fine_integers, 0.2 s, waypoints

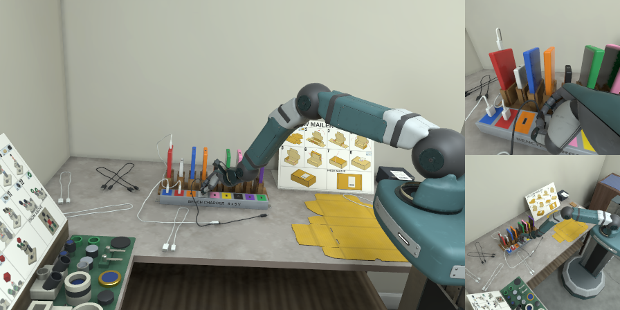R 558 -545 52, 69 -2 -72, -7 -100 -4, 4, tips 18 33 107, 19 59 109, 7 45 63. Base. Camera 570 745 707, -8 -93 -37, -99 5 10
55795,-54471,5190,-29026,1269,-11648,398,1834,3302,10732,1875,5893,10877,656,4506,6258,0,0,0

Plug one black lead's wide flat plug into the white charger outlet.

55798,-54477,5077,-29025,1263,-11647,0,2160,5930,8798,2405,3319,8759,654,4509,6249,7,0,0
